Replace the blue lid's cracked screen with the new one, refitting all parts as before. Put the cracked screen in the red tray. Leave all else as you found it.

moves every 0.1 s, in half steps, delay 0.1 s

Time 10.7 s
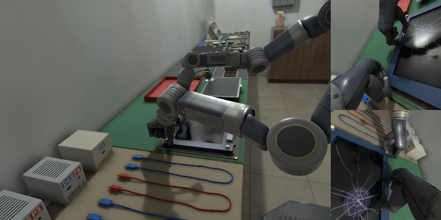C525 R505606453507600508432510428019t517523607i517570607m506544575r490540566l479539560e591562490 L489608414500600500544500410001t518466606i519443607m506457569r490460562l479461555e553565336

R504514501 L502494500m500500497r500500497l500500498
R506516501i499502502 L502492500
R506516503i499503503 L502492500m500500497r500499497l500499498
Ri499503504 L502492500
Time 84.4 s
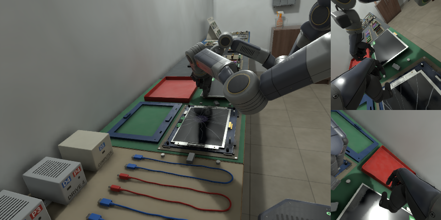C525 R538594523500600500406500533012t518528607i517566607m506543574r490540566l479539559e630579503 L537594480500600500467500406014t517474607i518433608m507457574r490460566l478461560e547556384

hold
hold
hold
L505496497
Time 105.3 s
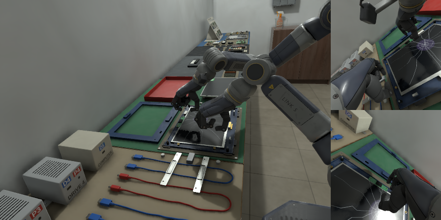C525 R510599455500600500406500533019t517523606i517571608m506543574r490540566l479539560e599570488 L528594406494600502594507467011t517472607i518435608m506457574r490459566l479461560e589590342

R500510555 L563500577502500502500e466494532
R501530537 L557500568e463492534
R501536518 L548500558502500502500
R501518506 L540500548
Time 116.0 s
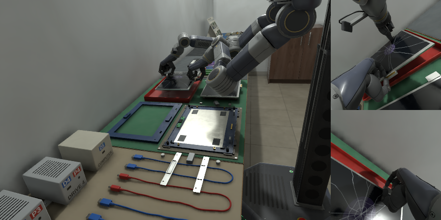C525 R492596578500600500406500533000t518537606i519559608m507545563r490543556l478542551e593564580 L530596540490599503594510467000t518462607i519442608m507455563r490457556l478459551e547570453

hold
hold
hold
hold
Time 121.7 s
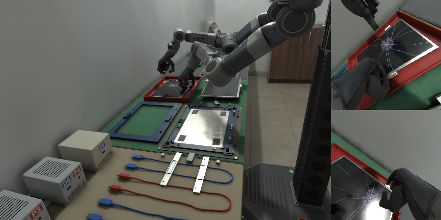C525 R493593576513599493407514533012t517528606i517566607m507543574r490540566l479539560e587557580 L521610546519598490592478468000t516462608i519443608m507455563r490457556l478459551e545564464

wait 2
L503504496t503481486i504520488
Lt500501500i500501500
Lt500501500i500498500
Lt500502499i500496499
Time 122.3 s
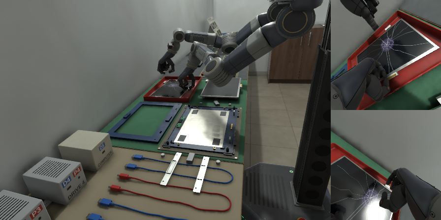C525 R492593576513599493407514533012t517528606i517566607m507543574r490540566l479539560e586557580 L521610546520598490592478468000t516463608i519444607m507455563r490457556l478459551e545564464

Lt500503499i499494500
Lt501509499i499491501m500501503r500501502l500501502
Lt501507500i498490502m500501507r500503503l500501504
Lt501506500i498491502m500502507r500502506l500501503
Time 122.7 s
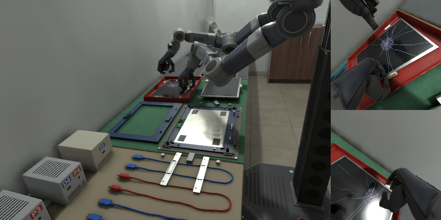C525 R492593576513599493407514533012t517528606i517566607m507543574r490540566l479539560e586557580 L521610546520598490592478468005t516466606i518438607m507456564r490458557l478459552e545564464

Lt501504500i498493501m500501507r500501504l501501505
L505504497i499494501m500500505
L505504497t501504501r500500502l501501504
L505502497t501504501i499497502r500500502l500500502
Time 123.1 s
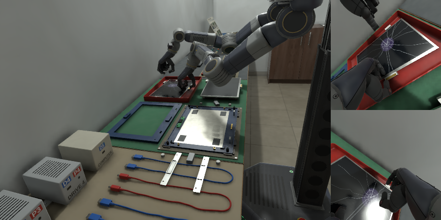C525 R492593576513599493407514533012t517528606i517566607m507543574r490540566l479539560e586557580 L521610546520597490592478468009t517468605i517432607m507457573r490460562l479461558e545564464

L505494497r500500502
L505478497t501502501i499499502m500500501r500500502l500500501
L503462496t500499500i500501500r500500502
L502456498t500498500i501506499
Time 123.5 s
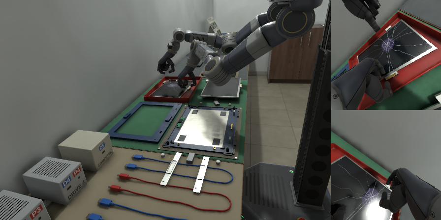C525 R492593576513599493407514533012t517528606i517566607m507543574r490540566l479539560e587557580 L521605546520597490592477468013t518471606i517430609m507457574r490460565l478461560e544562464

L502456498t500498500i501507499
L502458498t500498500
L506462489502500502500
L514466470503500505500
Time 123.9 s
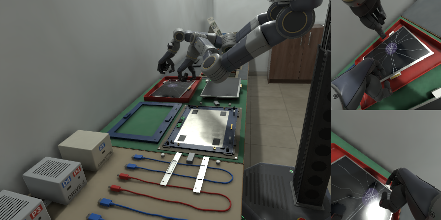C525 R492593576513599493407514533012t517528606i517566607m507543574r490540566l479539560e587557580 L521597545520597490592478468008t518469606i518437608m507457574r490460566l478461560e543560465

R506498477502500502500 L526478446504500509500e495520450
R517498442503500507500 L537490423507500516500e503538427
R523498423504500509500 L543498412509500518500e515548417
R523498421506500509500 L545500411507500518500
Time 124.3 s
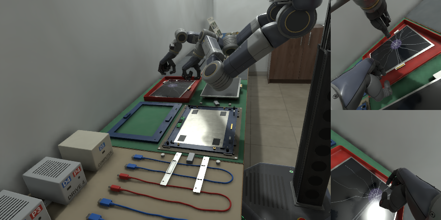C525 R495593566509599495406510534012t517528606i517566607m507543574r490540566l479539560e589562578 L528594531509599496594490467007t518469606i518437608m507457574r490460566l478461560e544568450

R519498430507498507500 L539500420507500518500
R517500440505498507500 L533500433507500518500
R515504452502500509500 L529502444507500518500
R513508462503500507500 L525504456505500517500e526522450
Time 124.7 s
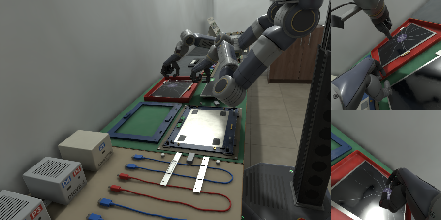C525 R498592554503600498406503533012t517528606i517566607m507543574r490540566l479539560e590565576 L534594517497600501594503467007t518469606i518437608m507457574r490460566l478461560e550575439

R509508475503500505500 L517502473504500511500
R504504489 L508502487501500504500
hold
L500500500
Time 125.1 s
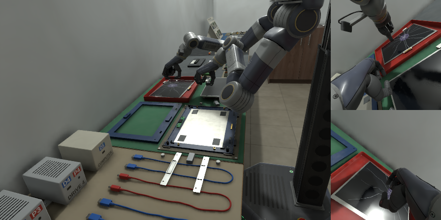C525 R499594550500600500406500533012t517528606i517566607m507543574r490540566l479539560e592568574 L537594512490599504594510467007t518469606i518437608m507457574r490460566l478461560e554578431

hold
B497498500
B489493500
B476486500
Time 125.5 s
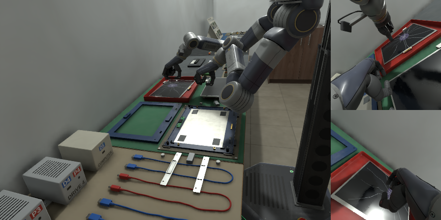C525 R500594550500600500406500533012t517528606i517566607m507543574r490540566l479539560e592568574 L537594512491600503594510467007t518469606i518437608m507457574r490460566l478461560e554578431

B465479500
B456473500
B450470500
B448469500
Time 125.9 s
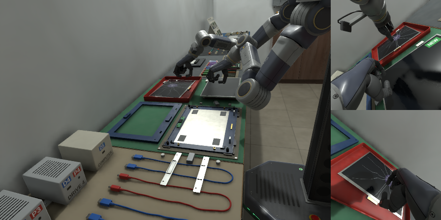C525 R522594555500600500406500533012t517528606i517566607m507543574r490540566l479539560e615568579 L560594517490599503594510467007t518469606i518437608m507457574r490460566l478461560e577578436

B451470500
B456473500
B463478500
B473484500
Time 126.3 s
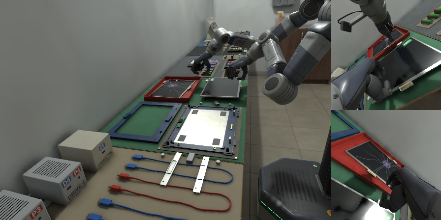C525 R543594559500600500406500533012t517528606i517566607m507543574r490540566l479539560e633568582 L581594521490599503594510467007t518469606i518437608m507457574r490460566l478461560e595578440

B485491500
hold
hold
hold
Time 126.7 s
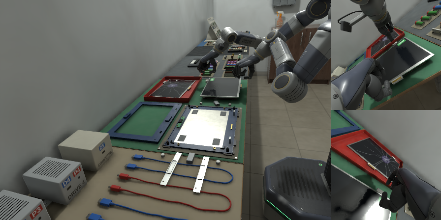C525 R549594561500600500406500533012t517528606i517566607m507543574r490540566l479539560e642568584 L587594522490599503594510467007t518469606i518437608m507457574r490460566l478461560e604578441

hold
hold
hold
hold
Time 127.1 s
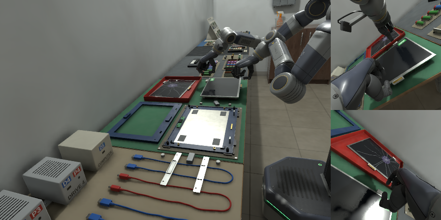C525 R549594560500600500406500533012t517528606i517566607m507543574r490540566l479539560e641568584 L587594522490599503594510467007t518469606i518437608m507457574r490460566l478461560e604578441

hold
hold
hold
hold
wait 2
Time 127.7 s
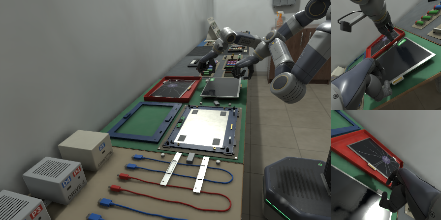C525 R549594560500600500406500533012t517528606i517566607m507543574r490540566l479539560e641568584 L587594522490599503594510467007t518469606i518437608m507457574r490460566l478461560e604578441

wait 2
R502538500 L500538500t500503500i500497500
R500572502 L500570500
R500560502 L500558498i500498500
R502528500 L500528498e508504487
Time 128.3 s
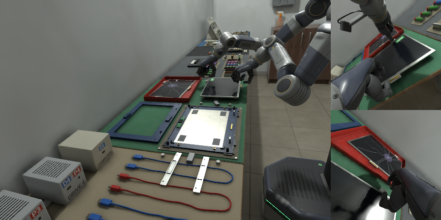C525 R549602561500600500406500533012t517528606i517566607m507543574r490540566l479539560e644571583 L586602522490599503594510467010t518470606i518435608m507457574r490460566l478461560e608581438

R502510498 L502512498e499498494
R502504500 L502506500
R502502500
hold
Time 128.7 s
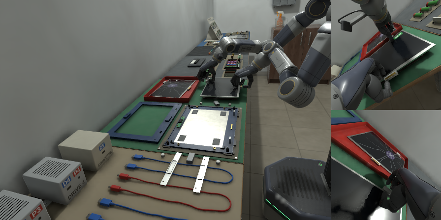C525 R549606561500600500406500533012t517528606i517566607m507543574r490540566l479539560e645572582 L586606522490599503594510467011t518471606i518434608m507457574r490460566l478461560e609581437

hold
Rt500504500i500495500 Lt499495500i500505500
hold
Lt500496500
Rt500502501i500495500 Li500505500
